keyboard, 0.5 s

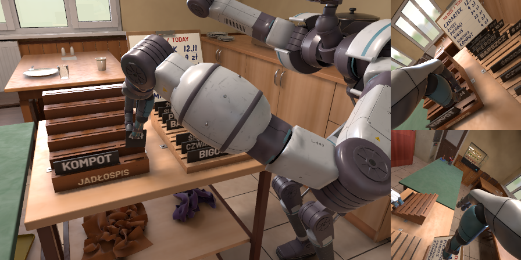R -157 -57 1051, 0 100 0, -95 0 -30, 119, tips 21 -14 152, 30 130 154, 6 130 155. L -157 323 696, -19 98 6, 38 13 -92, 0, tips 21 -47 153, 34 -67 154, 9 -67 154. Base. Camera 454, 0 42 91, 100 -1 0

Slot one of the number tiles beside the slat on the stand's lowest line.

L> a5 f15 s6
